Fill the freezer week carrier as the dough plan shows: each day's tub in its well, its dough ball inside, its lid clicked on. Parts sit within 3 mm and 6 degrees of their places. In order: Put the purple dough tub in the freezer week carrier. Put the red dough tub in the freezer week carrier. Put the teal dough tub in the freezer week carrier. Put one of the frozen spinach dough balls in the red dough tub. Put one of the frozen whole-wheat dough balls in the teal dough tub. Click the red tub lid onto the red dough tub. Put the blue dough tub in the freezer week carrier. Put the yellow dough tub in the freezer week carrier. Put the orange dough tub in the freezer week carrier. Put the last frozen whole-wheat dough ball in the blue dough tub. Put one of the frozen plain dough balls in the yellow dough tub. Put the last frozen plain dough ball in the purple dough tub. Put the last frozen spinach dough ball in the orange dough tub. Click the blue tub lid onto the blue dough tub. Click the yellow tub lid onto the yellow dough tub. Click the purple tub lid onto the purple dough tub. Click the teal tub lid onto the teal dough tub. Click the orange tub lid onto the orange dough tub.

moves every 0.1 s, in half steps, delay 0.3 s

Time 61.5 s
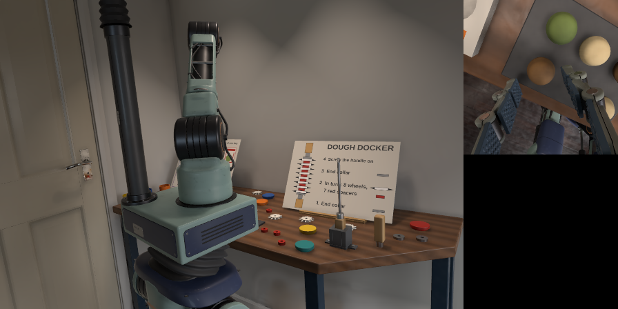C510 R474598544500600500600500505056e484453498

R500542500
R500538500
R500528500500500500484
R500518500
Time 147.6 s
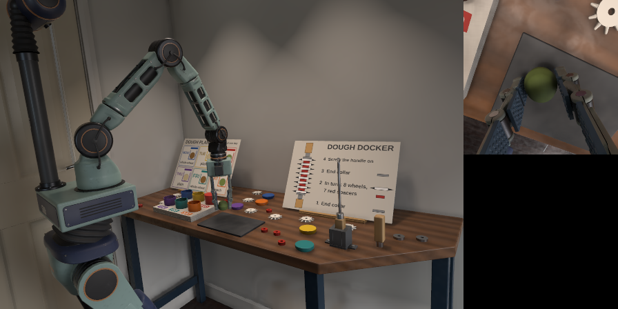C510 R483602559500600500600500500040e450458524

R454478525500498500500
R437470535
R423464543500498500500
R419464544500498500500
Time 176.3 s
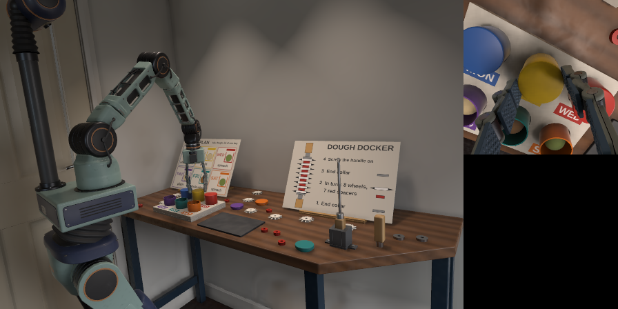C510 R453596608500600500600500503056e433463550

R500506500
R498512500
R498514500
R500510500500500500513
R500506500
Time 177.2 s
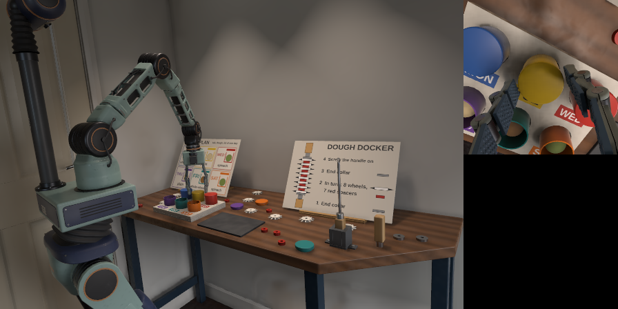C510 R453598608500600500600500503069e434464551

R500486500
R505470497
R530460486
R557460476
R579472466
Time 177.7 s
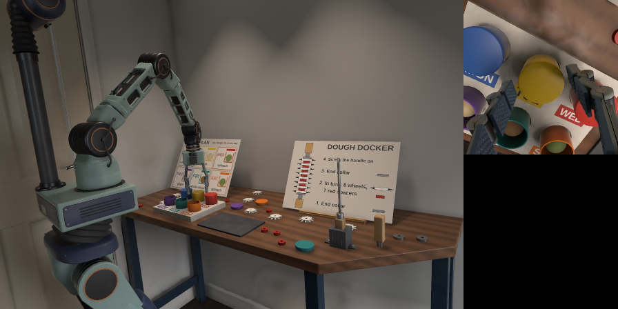C510 R453597608500600500600500503070e434464550

R593484461
R597496458
R600504456
R595518459
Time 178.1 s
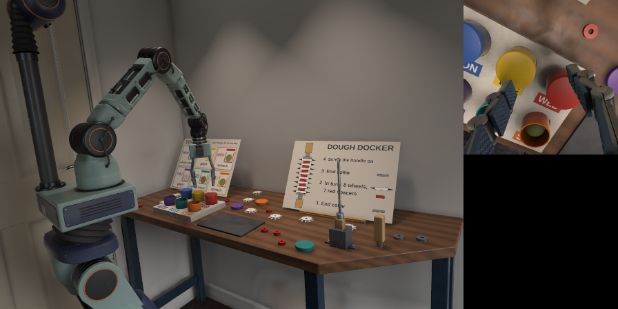C510 R464589603500600500600500503070e437460544

R586534462
R570554468
R547566480
R523558491
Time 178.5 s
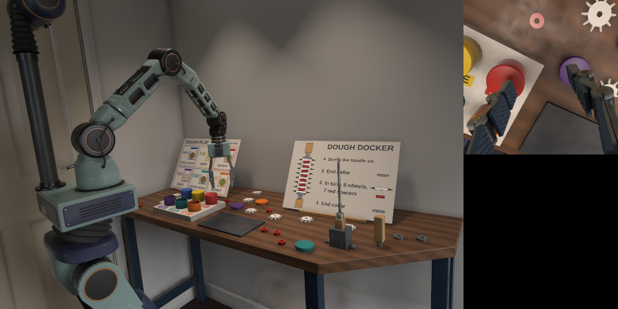C510 R488591593499600500600501503070e450466538

R507542497
R502518500
R500506500
hold
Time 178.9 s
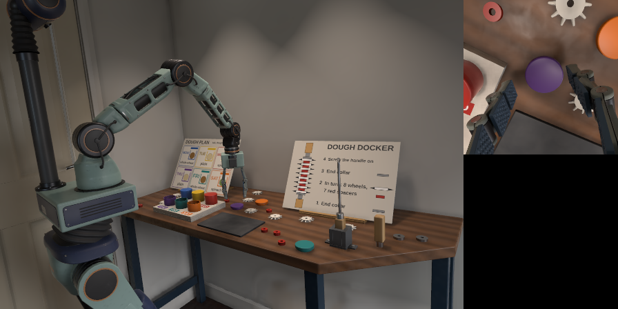C510 R496603589499600500600501503070e456474538

hold
R501510496
R502522490
R502528492
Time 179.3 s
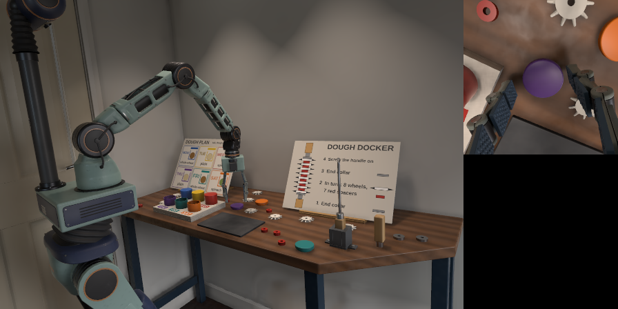C510 R496605589500600500600500503070e456475539

R501526496500500500479
R500516500
R500508500
hold
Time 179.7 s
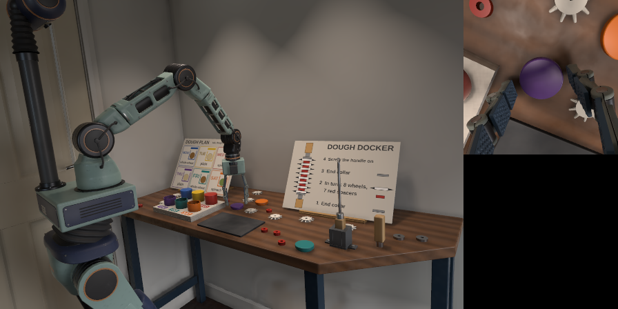C510 R497609588500600500600500503070e458477539

R500504500
hold
R500504500500500500490
R500502500
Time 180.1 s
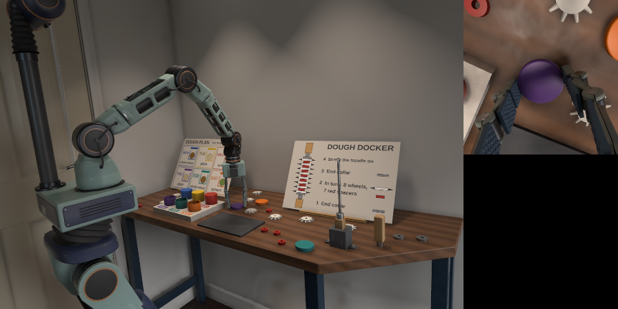C510 R497611588500600500600500503057e458479540

R500490500
R498474500
R491446502
R483426504
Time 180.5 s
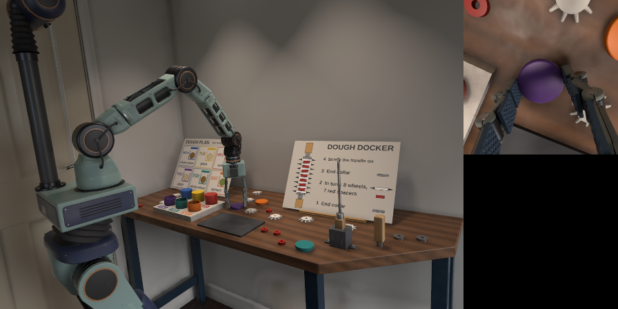C510 R497611588500600500600500503056e458479540

R461422508
R440428511
R423444516
R410462517
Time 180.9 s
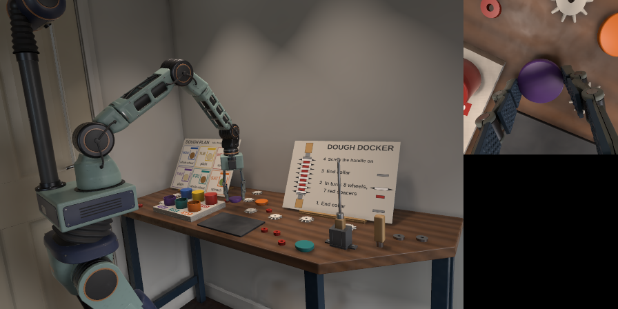C510 R495601588500600500600500503056e454471538

R404478520
R401486521
R399494521
R399498521
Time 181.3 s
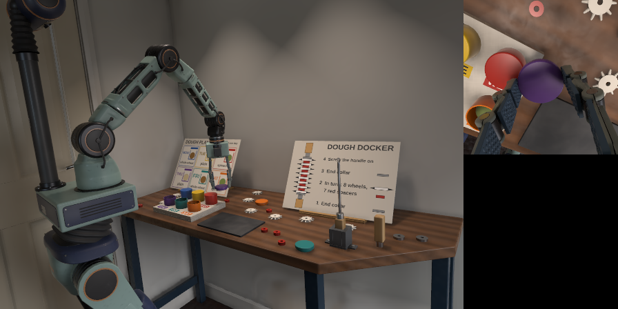C510 R479588591500600500600500503056e443459536

R399500521
R399500521
R401498521
R400500519
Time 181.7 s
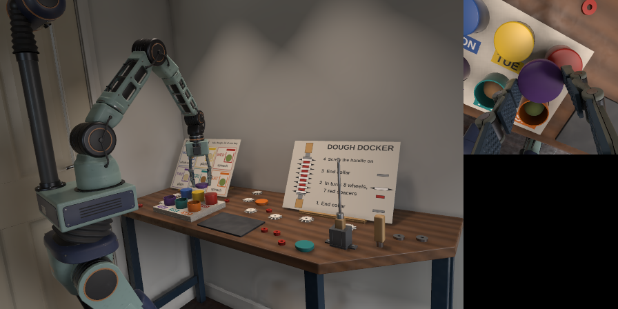C510 R457586595500600500600500503056e432453539

R406504518
R418508517
R442512512
R464512506
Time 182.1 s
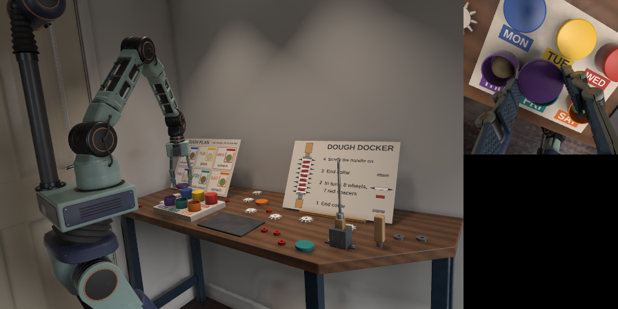C510 R435586600500600500600500503056e422451543

R483506504
hold
hold
hold
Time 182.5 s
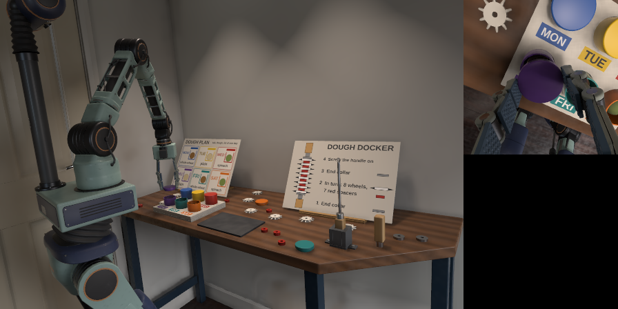C510 R421589602500600500600500503056e416451546

R502514498
R502526498
R500532498
R500530500
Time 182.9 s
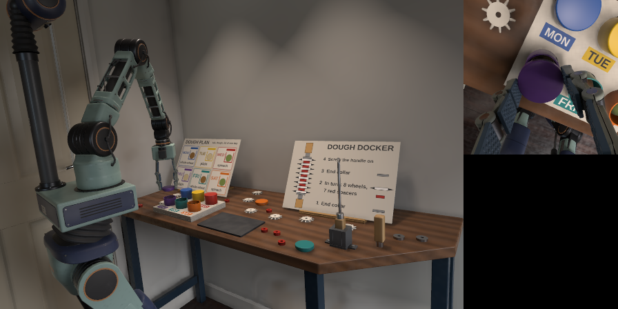C510 R421589602500600500600500503056e416451546

R500524500
R500520500
R500516500
R500516498
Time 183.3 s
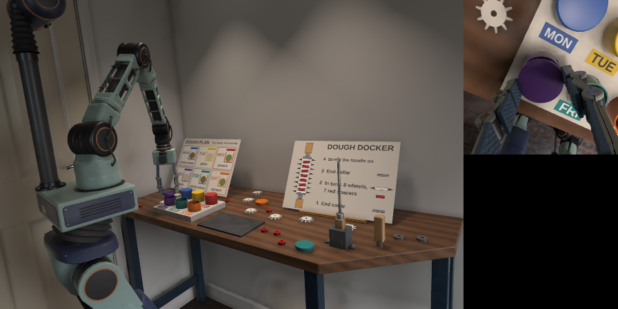C510 R421595602500600500600500503056e417454550

R500516500
R500520500
R500522500
hold
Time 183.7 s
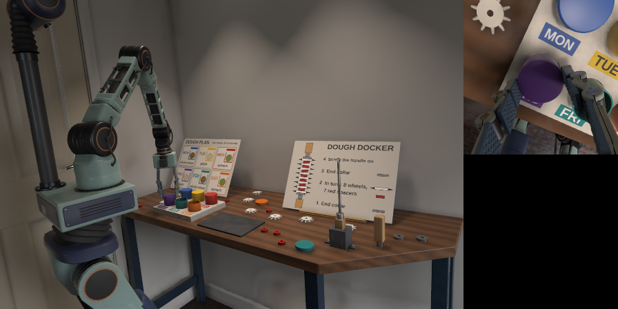C510 R421598602500600500600500503056e417456552

R500524500
R500522500
R500514500
R500506500
R500496500
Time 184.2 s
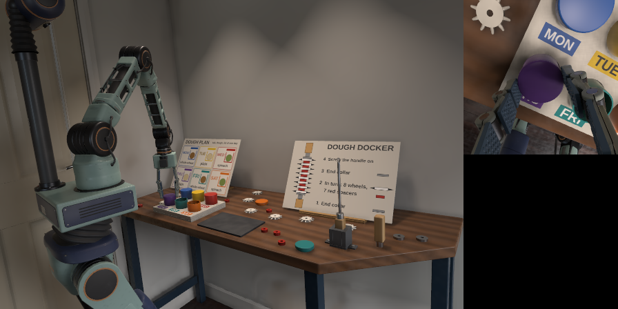C510 R421598602500600500600500503056e418457552

R500488500
R500484500
R500488500
hold
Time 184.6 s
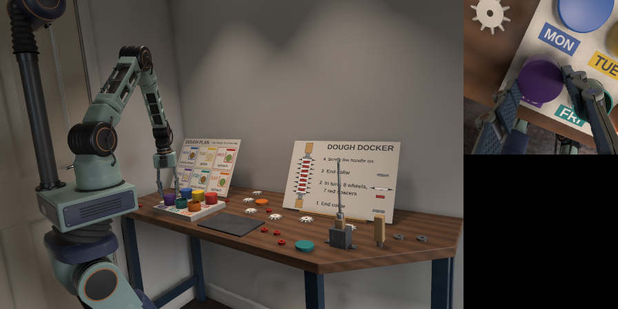C510 R421597602500600500600500503056e417456551

hold
hold
R500506498
R500512498
R500514498
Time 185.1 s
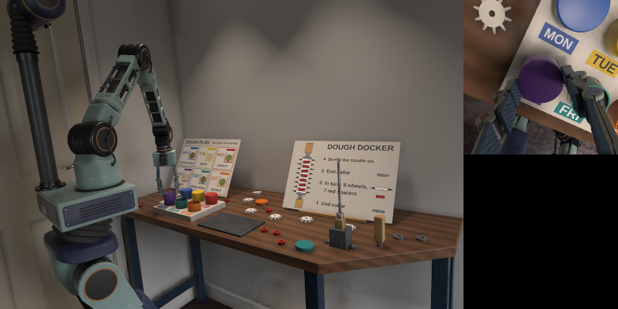C510 R421596602500600500600500503056e417455550

R500512500500500500513
hold
hold
hold
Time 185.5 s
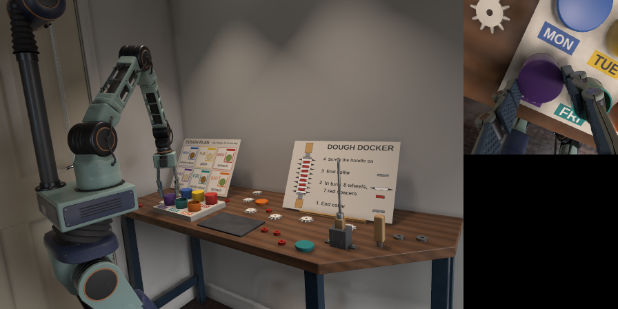C510 R421598602500600500600500503057e417456551

hold
hold
R500484500
R505470495500502500500
R526464475500510500500
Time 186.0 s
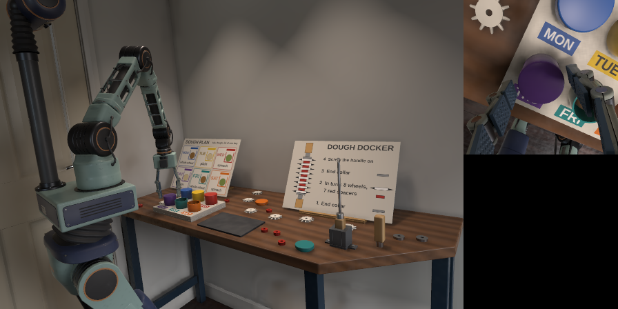C510 R421599602500600500600500503069e418456552

R547468453500516500500
R565482438500518500500
R575498430500520500500
R577506427498522500500
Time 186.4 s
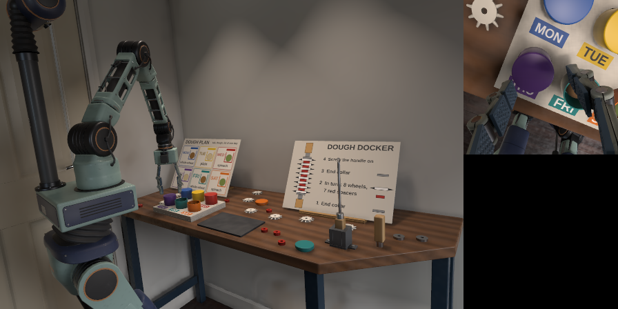C510 R425592598500600500600500498069e418453548

R578508425498522500500
R578508425500520500500
R575508426500520500500
R575508426498522500500
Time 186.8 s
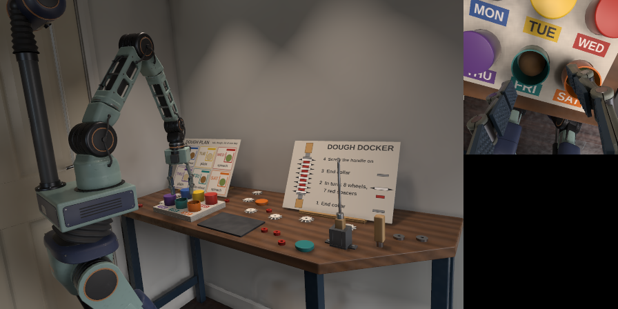C510 R441592583500600500598500483069e423449538

R577508429498520500500
R577508427500520500500
R575508426500522498500
R575508426498522498500
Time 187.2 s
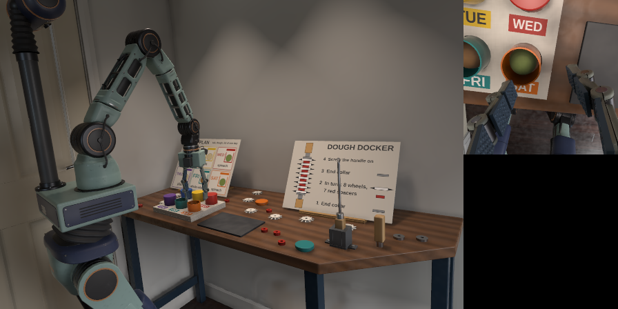C510 R458593567500600500594500467069e431448531

R575508426498520500500
R578508425500520500500
R577508427500520500500
R577508427498522500500
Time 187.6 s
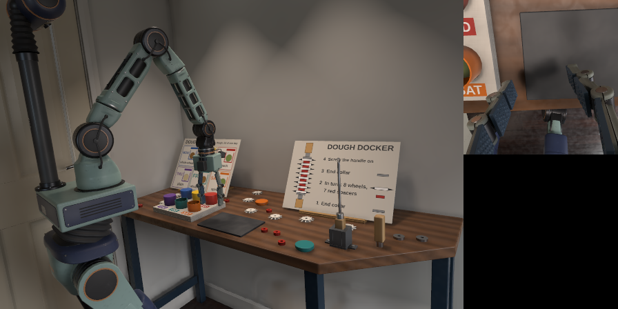C510 R477595549500600500587500451069e442450521

R575508426498522498500
R575508426500520498500
R578506425500520498500
R578508425498522500500
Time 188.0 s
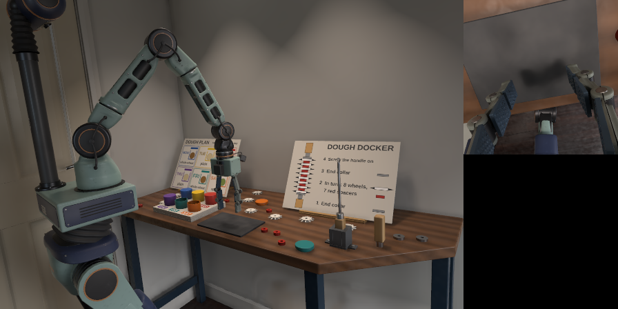C510 R492597535499600500579500439069e449453514

R575508426498522500500
R575508426500520498500
R577508427500520498500
R575508426500522498500
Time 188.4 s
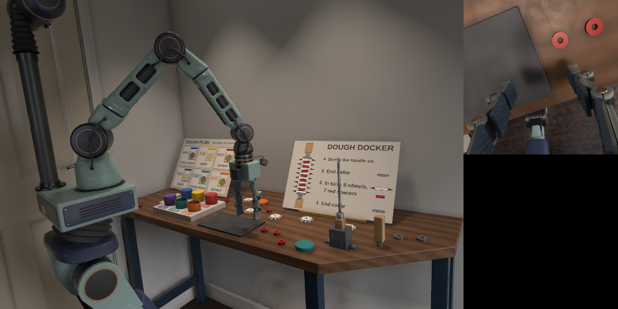C510 R509599519499600500568500427069e457458506

R575508426500522498500
R575508426498520498500
R575508426498520500500
R570510433500520500500
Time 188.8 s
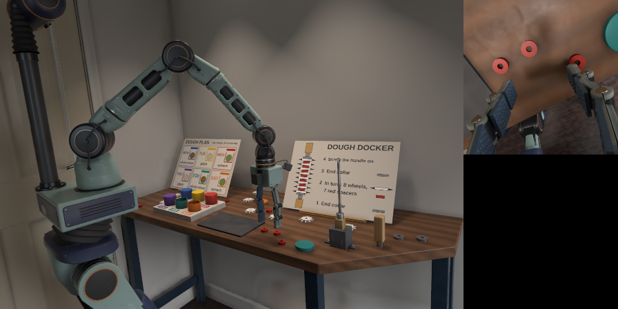C510 R526600503500600500556501417069e465466499

R565514436500518498500
R549516453498514498500
R530514474498508498500
R515508487
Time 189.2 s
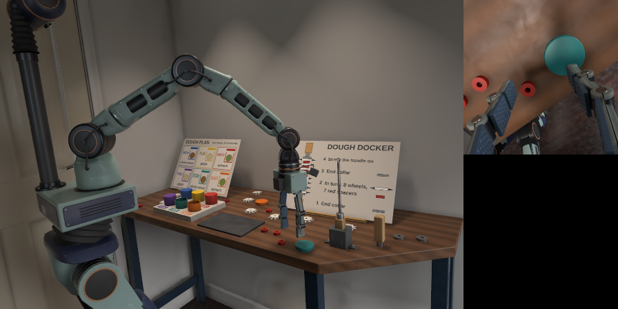C510 R542602488499600500543501409069e472477492

R503504495500502498500
hold
hold
hold
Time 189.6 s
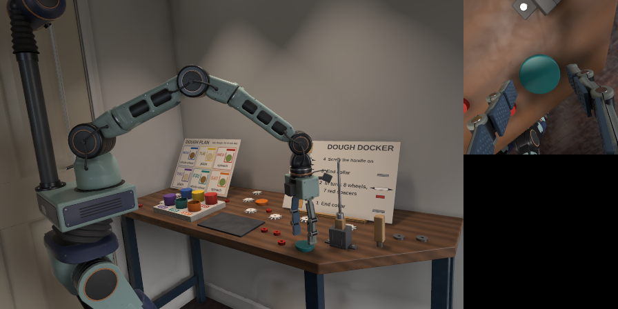C510 R548605482500600500538500407069e476485489

hold
R502512502
R502524502
R502528502
R500526502500500500479
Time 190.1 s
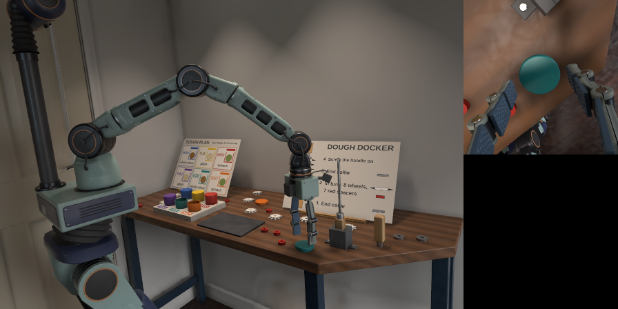C510 R548605482500600500537500407069e476485488

R500518502
R500510500
hold
hold
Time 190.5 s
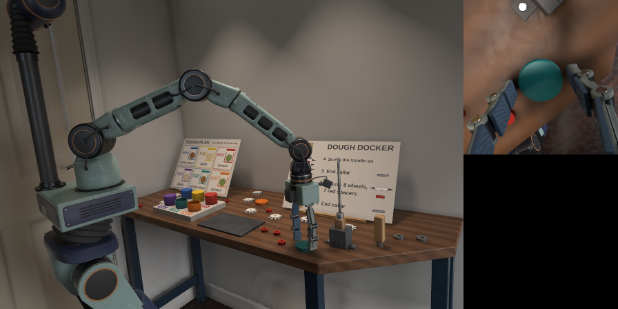C510 R548610483500600500537500407069e477488489

hold
hold
R500488500500500500490
R498468500
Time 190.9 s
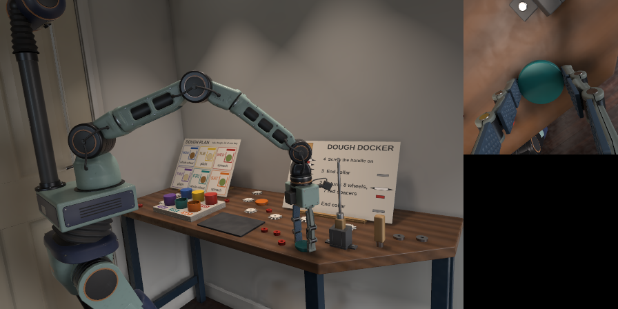C510 R548611483500600500537500407056e478489489

R492438507
R482422515
R468420532
R450430549
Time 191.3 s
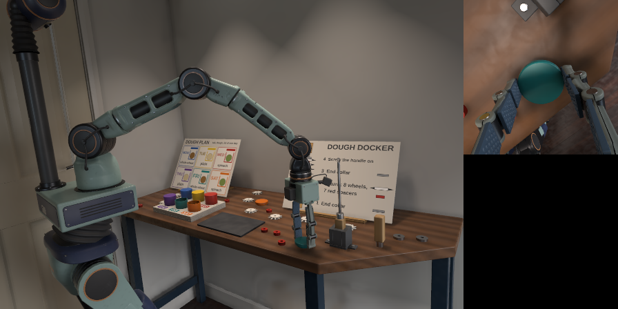C510 R548607483500600500537500407056e477487489

R437446562
R428464568
R427482572
R425492574
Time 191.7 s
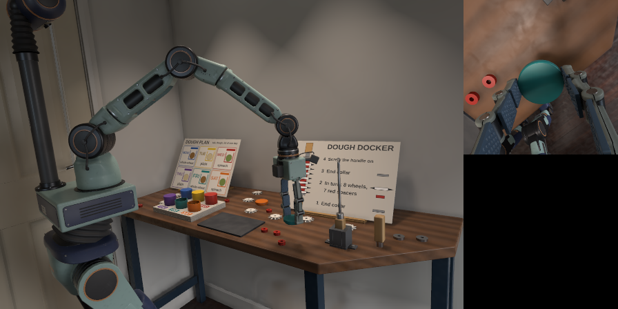C510 R539590491501600500537499407056e468471493

R422496575
R422498575
R422500575
R425500574
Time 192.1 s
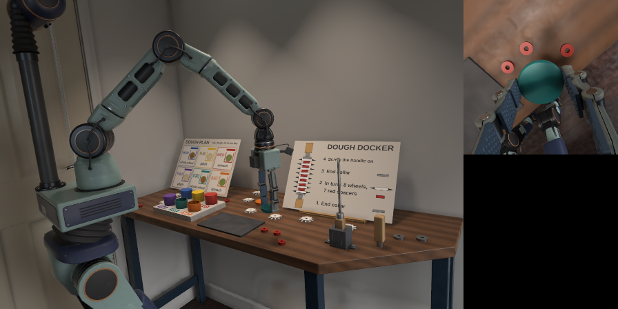C510 R523586507501600500537499407056e458459501

R424500576
R424500576
R422500575
R422498575
